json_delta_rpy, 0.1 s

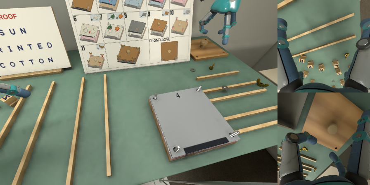R 484 -460 885, -1 0 -100, -38 -93 1, 42, tips 0 -28 111, 93 0 111, 0 27 111, -96 0 109. L 321 217 904, 0 0 -100, -96 -29 0, 126, tips 0 90 112, 90 0 112, 0 -90 112, -90 0 112. Base. Head -20 50. Camera 149 -26 1075, 60 -22 -77, -34 -94 0

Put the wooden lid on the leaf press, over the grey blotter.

{"right": {"position": {"x": 5.1, "y": -3.2, "z": -8.4}, "rotation": {"roll": 0.1, "pitch": 0.2, "yaw": 2.8}}}
